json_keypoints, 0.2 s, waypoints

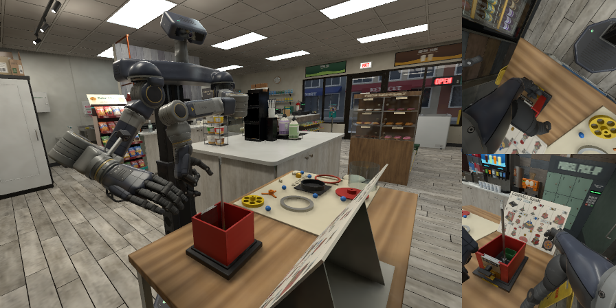R 455 -396 1091, 17 50 -85, 96 11 26, 96, tips 15 -33 110, 21 126 110, 4 127 112, -12 127 108, -30 122 87. L 377 -211 1074, 33 64 -69, 9 71 70, 61, tips 15 -8 124, 24 -85 125, 6 -85 125, -10 -40 66, -21 -39 59. Base. Camera 895 -628 1314, -66 72 -22, 74 67 -4
{"right": {"points": [434.5, -455.7, 1192.9, 399.6, -402.3, 1075.9, 511.0, -390.0, 1105.8], "thumb": [15.1, -32.7, 109.8], "index": [20.9, 125.9, 110.3], "middle": [3.7, 126.6, 111.6], "ring": [-12.3, 126.9, 108.3], "little": [-29.8, 121.7, 87.3]}, "left": {"points": [337.2, -287.8, 1157.2, 380.5, -182.2, 1102.2, 373.5, -240.2, 1045.5], "thumb": [14.8, -8.5, 124.2], "index": [23.6, -84.7, 124.8], "middle": [6.1, -85.0, 124.8], "ring": [-9.9, -40.1, 65.8], "little": [-21.0, -39.5, 59.3]}, "base": [0.0, 0.0, 0.000]}

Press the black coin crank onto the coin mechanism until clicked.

{"right": {"points": [434.4, -455.7, 1193.2, 399.4, -402.5, 1076.1, 510.8, -390.2, 1105.9], "thumb": [14.5, -33.2, 109.2], "index": [21.0, 125.9, 110.4], "middle": [3.8, 126.6, 111.5], "ring": [-12.2, 126.7, 108.5], "little": [-29.9, 122.4, 86.8]}, "left": {"points": [355.0, -285.6, 1172.4, 375.9, -181.5, 1103.1, 380.1, -246.7, 1054.4], "index": [23.6, -84.9, 124.8], "middle": [6.1, -85.2, 124.8], "ring": [-9.9, -40.0, 65.7], "little": [-20.8, -39.5, 59.3]}, "base": [0.0, 0.1, 0.000]}
